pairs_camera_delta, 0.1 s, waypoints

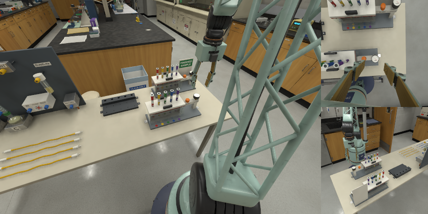R 252 -148 763, 0 69 72, 99 -10 10, 78. Base. Camera 682, 0 -70 -71

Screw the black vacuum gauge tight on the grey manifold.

position x=-2 y=-25 z=-47 rotation rx=-0.9 ry=-0.3 rz=+0.0 grip=+12 | base forward=+0 left=+0 turn_left=+0.0
